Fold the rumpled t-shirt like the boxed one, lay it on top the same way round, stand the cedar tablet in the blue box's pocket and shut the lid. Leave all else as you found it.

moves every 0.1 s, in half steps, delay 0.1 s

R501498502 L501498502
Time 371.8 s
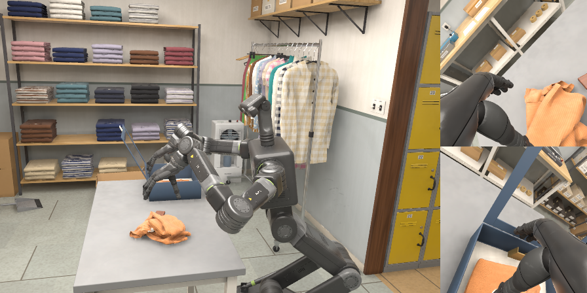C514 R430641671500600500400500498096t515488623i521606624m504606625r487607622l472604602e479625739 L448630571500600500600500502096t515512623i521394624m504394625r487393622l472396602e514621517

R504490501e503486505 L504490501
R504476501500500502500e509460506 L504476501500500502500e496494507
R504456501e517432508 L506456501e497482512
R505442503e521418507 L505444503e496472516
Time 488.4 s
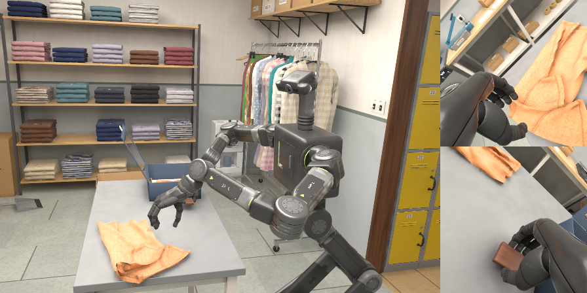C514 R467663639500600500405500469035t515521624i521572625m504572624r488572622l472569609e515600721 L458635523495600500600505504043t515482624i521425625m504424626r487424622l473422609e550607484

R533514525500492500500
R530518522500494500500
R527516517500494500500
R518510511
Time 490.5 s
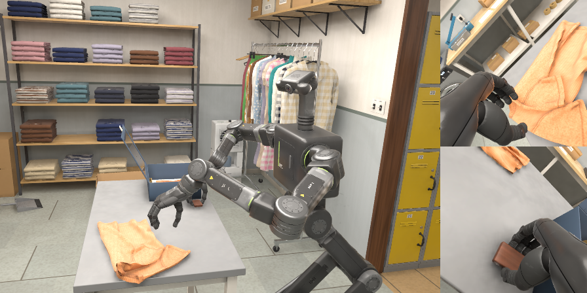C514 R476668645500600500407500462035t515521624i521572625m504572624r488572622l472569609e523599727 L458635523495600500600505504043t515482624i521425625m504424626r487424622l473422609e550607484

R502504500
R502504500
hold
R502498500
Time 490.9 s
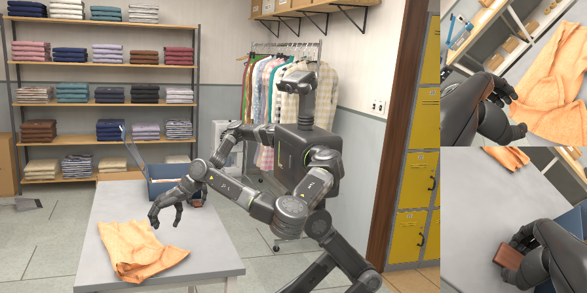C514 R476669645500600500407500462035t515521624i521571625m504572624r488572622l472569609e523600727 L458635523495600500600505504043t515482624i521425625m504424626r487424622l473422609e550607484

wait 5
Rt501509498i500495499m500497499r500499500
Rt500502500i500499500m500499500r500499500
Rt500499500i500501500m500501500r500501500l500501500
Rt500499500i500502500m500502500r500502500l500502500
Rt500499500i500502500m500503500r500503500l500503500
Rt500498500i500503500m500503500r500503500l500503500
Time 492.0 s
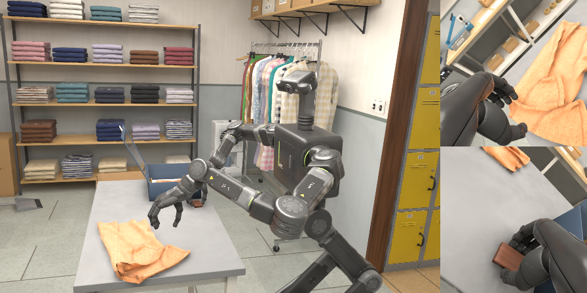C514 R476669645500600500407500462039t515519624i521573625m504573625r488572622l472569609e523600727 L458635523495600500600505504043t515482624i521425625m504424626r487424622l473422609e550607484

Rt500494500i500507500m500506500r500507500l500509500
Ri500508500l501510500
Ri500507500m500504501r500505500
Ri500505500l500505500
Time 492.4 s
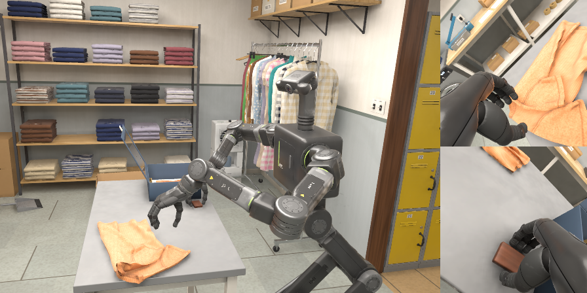C514 R476669645500600500407500462049t515515624i521579625m504579625r488579622l472578609e523600727 L458635523495600500600505504043t515482624i521425625m504424626r487424622l473422609e550607484

Ri500500501
Ri500498500
hold
Ri500498500
hold
Rm501501500
hold
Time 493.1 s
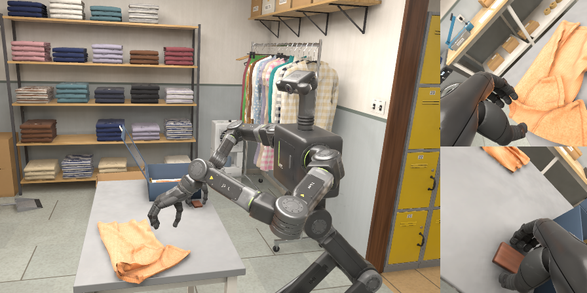C514 R476669645500600500407500462052t515513624i521580626m504580625r488581622l472583609e523600727 L458635523495600500600505504043t515482624i521425625m504424626r487424622l473422609e550607484

R502498499
R502484499
R502466499m499500500
R500450500500500502500
R502448500
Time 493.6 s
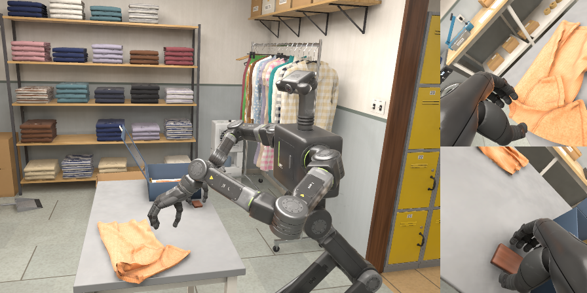C514 R476665645500600500407500462053t515513624i521580626m504581625r488581622l472583609e523599728 L458635523495600500600505504043t515482624i521425625m504424626r487424622l473422609e550607484

R502458499
R500472498
R497484495
R494488492
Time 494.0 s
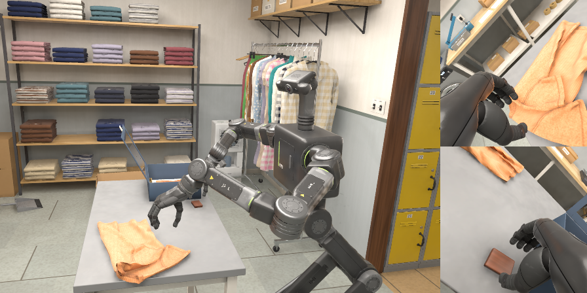C514 R476659645500600500407500462053t515513624i521580626m504581625r488581622l472583609e524597729 L458635523495600500600505504043t515482624i521425625m504424626r487424622l473422609e550607484

R488488489
R485488484500502500500
R481488479
R476490473
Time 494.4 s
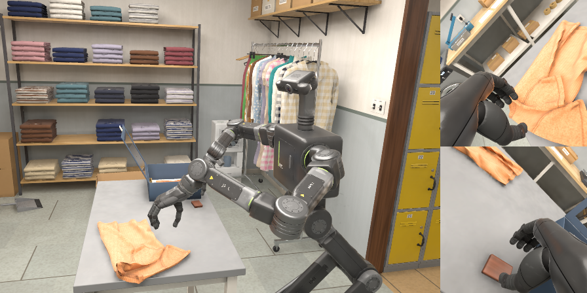C514 R473657643500600500407500463053t515513624i521580626m504581625r488581622l472583609e522597727 L458635523495600500600505504043t515482624i521425625m504424626r487424622l473422609e550607484

R468490470
R465490465502502500500
R461490459
R458492455500502500500e451502455
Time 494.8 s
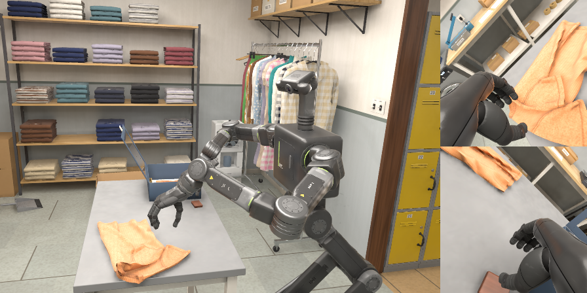C514 R467655637500600500407500463053t515513624i521580626m504581625r488581622l472583609e515598722 L458635523495600500600505504043t515482624i521425625m504424626r487424622l473422609e550607484

R452492451
R447492448500502502500
R446494445
R442494442500502502500
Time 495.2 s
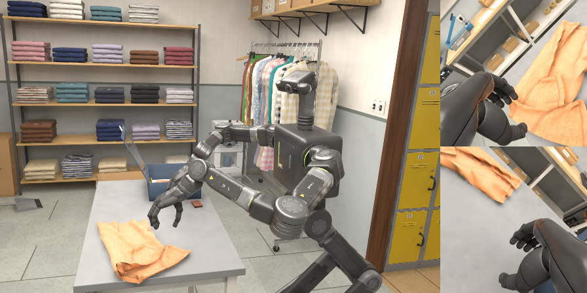C514 R457654627500600500407500464053t515513624i521580626m504581625r488581622l472583609e506599713 L458635523495600500600505504043t515482624i521425625m504424626r487424622l473422609e550607484

R441494440
R437494437e456500429
R437496437e458498428
R437496437500502502500
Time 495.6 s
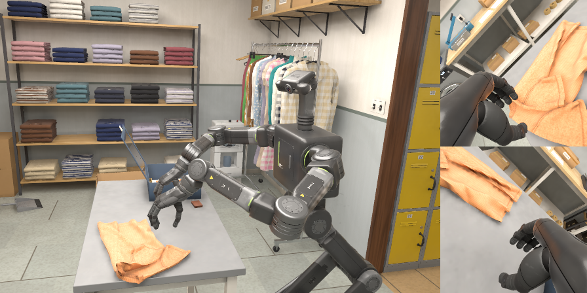C514 R445654616500600500406500465053t515513624i521580626m504581625r488581622l472583609e497600700 L458635523495600500600505504043t515482624i521425625m504424626r487424622l473422609e550606484

R439496440
R439494440
R442496442
R446498445500502500500
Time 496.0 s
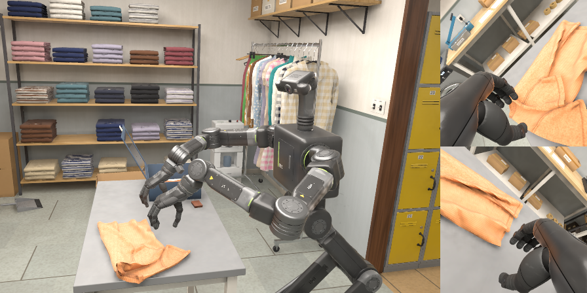C514 R432653604500600500406500466053t515513624i521580626m504581625r488581622l472583609e490600686 L458635523495600500600505504043t515482624i521425625m504424626r487424622l473422609e550607484

R462498462
R480496481
R496496499500500502500
hold
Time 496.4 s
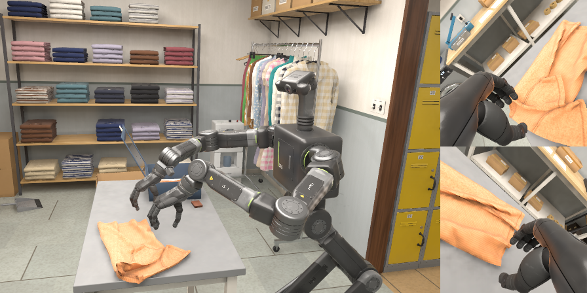C514 R426653597500600500406500466053t515513624i521580626m504581625r488581622l472583609e487601675 L458635523495600500600505504043t515482624i521425625m504424626r487424622l473422609e550607484

hold
hold
R502500500
R501500502
hold
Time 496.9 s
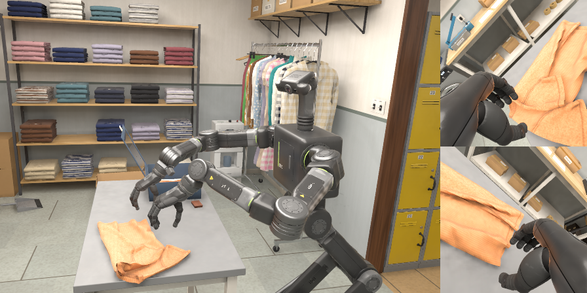C514 R426653597500600500406500466053t515513624i521580626m504581625r488581622l472583609e487601675 L458635523495600500600505504043t515482624i521425625m504424626r487424622l473422609e550607484

hold
hold
R502502500t500504500i500496500m500496500r500496500l500496500 L496504493500496500500t500497500i500503500m500504499r500504500l500504500
R500506498500498500500t500505500i500495500m500495500r500495500l500495500 L490510483500494500500t500495500i500504500m500505499
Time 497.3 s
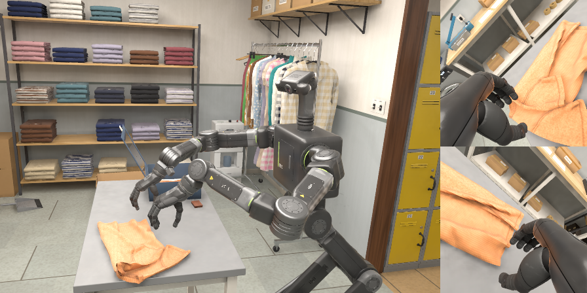C514 R426653597500600500406500466052t515513624i521580626m504581625r488581622l472583609e487601675 L458635523495600500600505504042t515482624i521425625m504425625r487425622l473422609e550607484

R500508498500496500500t500505500i500495500m500495500r500495500 L483518475500492498500t500499500i500501500m500501500
R499508498t500504500i500494500m500495500r500495500l500495500 L482520473500490498500t500490499i500504500m500502500
R499510498500496500500t500504500m500495500r500495500l500495500 L482522473500490498500t499499500i500501500
R499512496500496500500t500504500e499500494 L484522473500488500500t500490498i500505499m500503499
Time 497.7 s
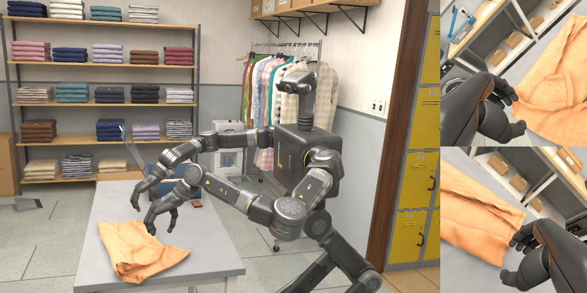C514 R425655597500600500406500465040t515519624i521573626m504574625r488574622l472576609e487602675 L455638518497600500599503510032t516475624i521429625m504428625r488428622l473426609e549608484

R501512496500496500500t500504499i500496499 L484526473500488500500t500503500i500500501m499500500
R500510498500496500500t501515497i500492498m500496499 L483528475500488500500t500503501i500499501m500499501
R500512498500496500500t500502500i500499500m500499500 L483530475500488498500m500499501
R500514500500496500500t500497501i500503501 L485530478499488498500
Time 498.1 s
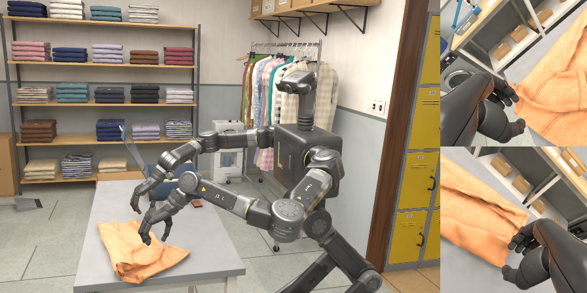C514 R425658596500600500407500462024t515528623i521566624m504570625r488572622l472574609e487602674 L451644513497600500598503518032t515476624i521429626m504429625r488428622l473426609e548609486

R500514500500496502500 L486532480499486498500
R500512500498496501500i500502500m500501500 L490534483500486500500
R502512500t500499500 L491536485500486500500
R502512500500498500500 L495536488500488498500
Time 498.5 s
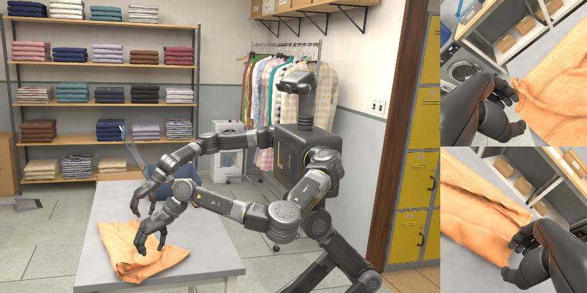C514 R425661595500600500409500460033t515523624i521571626m504570625r488572622l472574609e488604674 L448651509499600500596501526033t515477625i521429626m504429625r488428622l473426609e547612488

R502514500 L496534493500488498500
R502514500 L497532495500488500500
R501512502 L499534498500492500500
R501510502 L500532500500496500500
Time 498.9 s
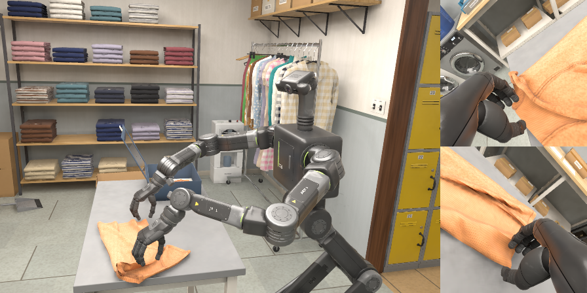C514 R425664595500600500409500459033t515523624i521571625m504571625r488572622l472574609e488605673 L447658507500600500594500534033t515477625i521429626m504429625r488428622l473426609e546615489

R501510502 L502532500500498500500
R502512500 L501532502e499508504
R502510500 L501530502
R502508500 L501524502
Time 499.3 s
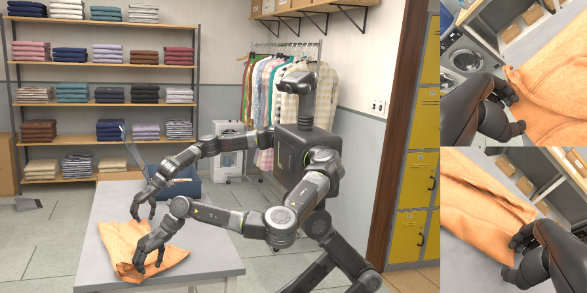C514 R425667595500600500409500459033t515523624i521571625m504571625r488572622l472574609e488607673 L447665507500600500594500535033t515477625i521429626m504429625r488428622l473426609e546617490

L501514502
hold
L502498500
R501498502
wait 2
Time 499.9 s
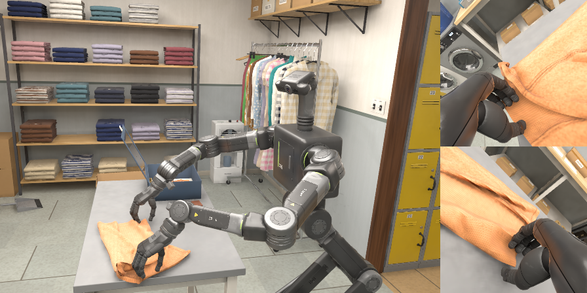C514 R425668595500600500409500459033t515523624i521571625m504571625r488572622l472574609e488607673 L447668507500600500594500535033t515477625i521429626m504429625r488428622l473426609e546618491

R502498500
hold
L500498500
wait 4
R501500502 L501500502
R501502502 L502502500
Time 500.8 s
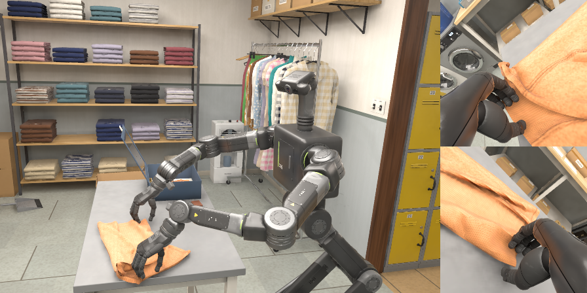C514 R425668595500600500409500459033t515523624i521571625m504571625r488572622l472574609e488607673 L447668507500600500594500535033t515477625i521429626m504429625r488428622l473426609e546618491

R501504502 L504504501
R502504500 L502504500
R502504500 L501504502
R502504500 L501504502
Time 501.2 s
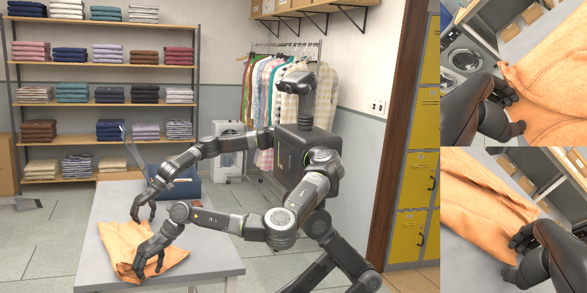C514 R425669595500600500409500459033t515523624i521571625m504571625r488572622l472574609e488608673 L447669507500600500594500535033t515477625i521429626m504429625r488428622l473426609e546619491

R501506502
L502504500
Ri500501500
R501504502500500498500m501501501 Lt500501500i500500499
hold
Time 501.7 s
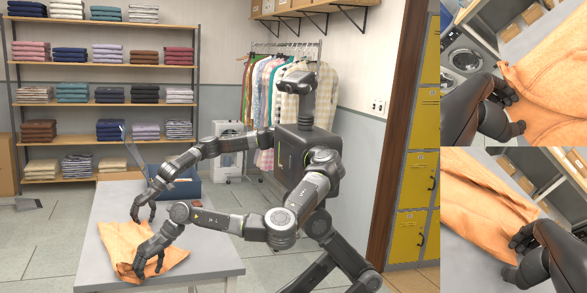C514 R425669595499600500409499459033t515523624i521570625m504570625r488572622l472574609e488608672 L447669507499600500594501535033t515477625i521429626m504429625r488428622l473426609e546619491

hold
Rm500502501
R504504501
hold
Ri500502501m500503501 Li500500501
hold
Lm499499500
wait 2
Rm499502501
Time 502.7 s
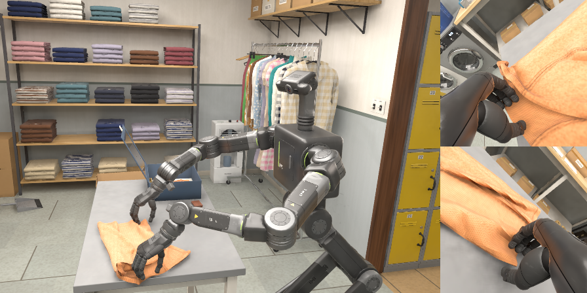C514 R425669595499600500409499459033t515523624i521571626m504571625r488572622l472574609e488608672 L447669507499600500594501535033t515477624i521429626m503429625r487428622l473426609e546619491

Rt500503500i500496500m500498501r500496500l500497500 Lt500497500i500504500m501503501r500504500l500504500
Rt500505500i500494500m500496500r500495500l500495500 Lt500495500i500506500m501504500r500505500l500505500
Ri500494500m500495500r500495500l501495500 Li500506500m500505500r500505500l500505500
R503506503t500504500i500494500m500495500r500495500l501495500 Lt500495500i500506500m500505500r500505500l500505500
Rt500504500i500494500m500495500r500495500l500495500 Lt500495500i500506500m500505500r500505500l500505500
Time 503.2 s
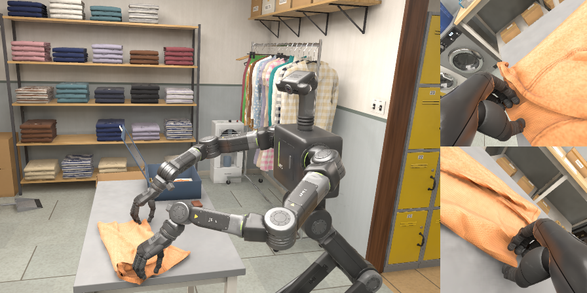C514 R424669595499600500409499459024t515527624i521566626m504566625r488566622l472569609e488608672 L447669507499600500594501535025t515474624i521435626m504433625r487434622l472431609e546619491

Rt500504500i500493499m500495500r500495500l500495500 Lt500495500i500507500m500505500r500506500l500505500
Rt500504500i500493499m500495500r500495500l500495500 Lt500495500i500507500m500505500r500506500l500505500
Rt500504500i500494500m500496500r500495500l500495500 Lt500495500i500507499m500505500r500506500l500505500
Rt500504500m500496500r500495500l500495500 Lt500495500i500507499m500505500r500506500l500505500
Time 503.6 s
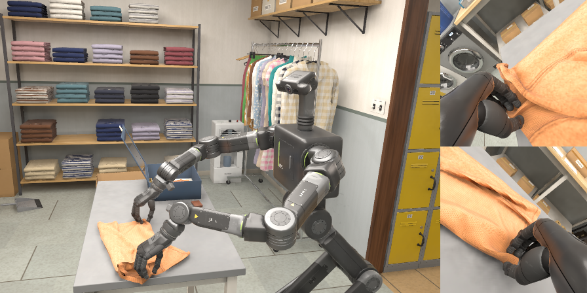C514 R424669595499600500409499459012t515532624i521558625m504560625r488560622l472562609e488608672 L447669507499600500594501535012t515468625i521442626m504440625r487441622l472438609e546619491

Rt500504500i500495500m500496501r500495500l500495500 Lt500495500i500507500m500505500r500506500l500505500
Rt500505500i500494500m500496501r500495500l500494500 Lt500494500m500505500r500506500l500505500
Rt500505500i500494499m500496500r500494500l500494500 Lt500493500i500506499m500505500r500506500l500505500
Rt500505500i500493499m500495500r500494500l500494500 Lt500492499i500506498m500505500r500506500l500505500
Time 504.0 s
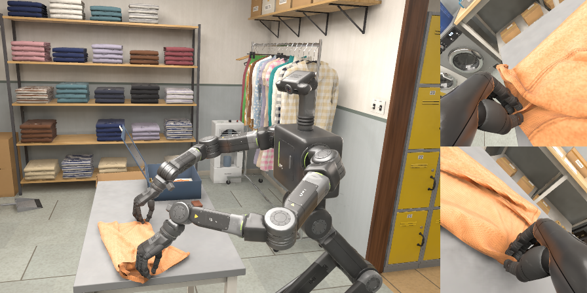C514 R424669595499600500409499459002t515536625i521553626m504554625r488554622l472555609e488608672 L447669507499600500594501535003t515464625i521448626m504445626r487448622l472444609e546619491

Rt500506500m500495500r500494500l501494500 Lt500497499m500506500l500505500
Rt500507499i500498499m500495500 Li500503499m500507499l501505500
Rt500504499m500497500 Lt501484495i499507497m501504497
Rt502522491i499488495m500495497 Lt503467486i498516493m501506495
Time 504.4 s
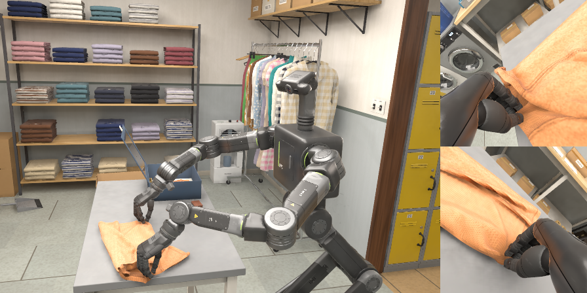C514 R424669595499600500409499459000t515537626i521552626m504550626r488547622l473549610e488608672 L447669507499600500594501535000t515465626i522449626m504450626r487453622l472450609e546619491

Rt504538481i498479491m501491495 L503506503t506453474i497524488m501510493
Rt506546471i497473486m501488492 Lt507452471i498527486m501513493
Rm501489493
Rm500488493
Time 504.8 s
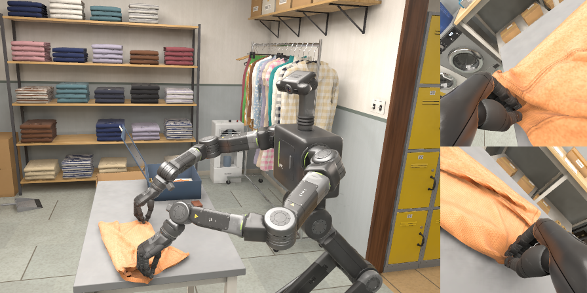C514 R425669595500600500409499459000t515540625i521551626m505550625r488547622l473549609e488608672 L447669507499600500594501535000t514461625i521448626m502449625r488454622l473451609e546619491

Rt506545472 Li497529485r500499500
Ri497474486 Lt507453471
hold
Lm503513493
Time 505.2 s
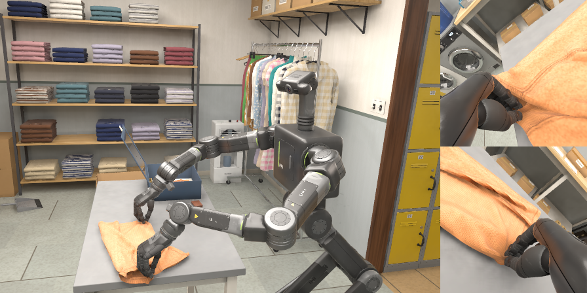C514 R425669595500600500409500459000t516540625i521551626m507550625r488547622l473549609e488608672 L447669507499600500594501535000t514461625i521448626m502449625r488454621l473451609e546619491

hold
Lt507453471
hold
hold
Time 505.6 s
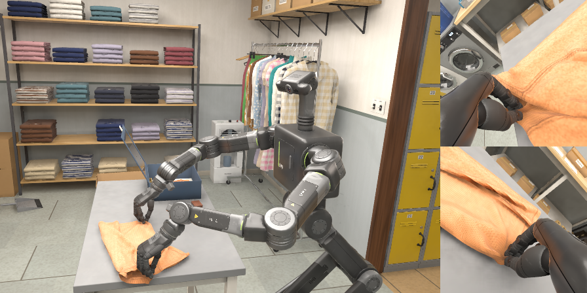C514 R425669595500600500409500459000t516540625i522551626m507550625r488547622l473549609e488608672 L447669507499600500594501535000t515461625i522448626m507448626r488453622l473451609e546619491

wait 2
R502500500 L502498500
R501492502 L501492502500502498500
R501484502 L501484502500504500500
R503476503 L501478502500504500500
R503470503 L501472502498504500500
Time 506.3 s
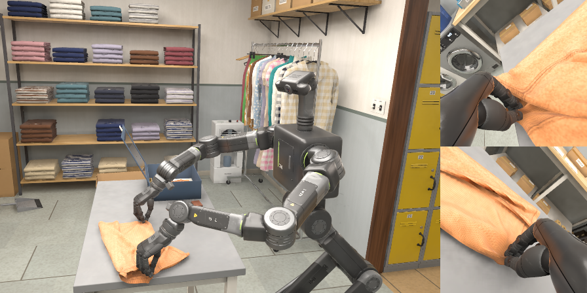C514 R424668596500600500409500459000t516540625i522551626m507551625r488547622l473549609e488608673 L447667507500600500594500534000t515461625i522448626m508448626r488453622l473451609e546618491

R503468503 L501472504498504500500
R501468504 L501470506500506500500
R501468502 L501470506
R501464504 L501468504500504500500
